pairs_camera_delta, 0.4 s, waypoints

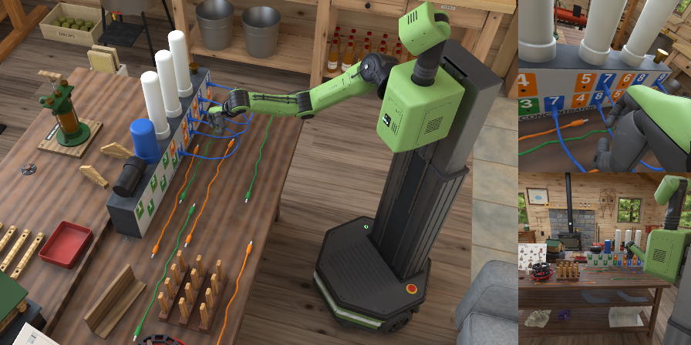R -165 -155 1965, -14 76 64, -55 -59 59, 9, tips 18 30 106, 18 64 108, 7 44 74, -10 40 66. Base. Camera 2345, 0 -65 -76

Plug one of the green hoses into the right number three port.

position x=+20 y=+26 z=-4 rotation rx=+3.9 ry=-6.1 rz=-10.6 grip=+1 thumb thumb_x=+0 thumb_y=+0 thumb_z=+0 index index_x=+0 index_y=+0 index_z=+0 middle middle_x=+0 middle_y=+0 middle_z=+0 ring ring_x=+0 ring_y=+0 ring_z=+0 | base forward=+0 left=+0 turn_left=+0.1
